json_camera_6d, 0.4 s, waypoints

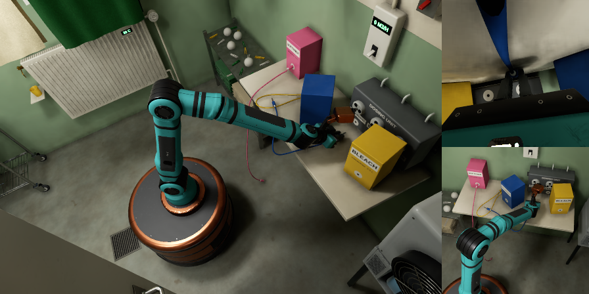R 519 -53 1251, 85 -4 53, -40 -70 59, 14. Base. Camera 1888, -19 -56 -80
{"arm": {"position": [0.519, -0.053, 1.251], "rotation": [-0.348, 0.710, 0.612, -0.404, -0.703, 0.586], "gripper": 0.014}, "base": [0.000, 0.000, 0.000]}

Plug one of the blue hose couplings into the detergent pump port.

{"arm": {"position": [0.510, -0.081, 1.211], "rotation": [-0.366, 0.656, 0.660, -0.418, -0.749, 0.514], "gripper": 0.007}, "base": [0.000, 0.000, 0.001]}
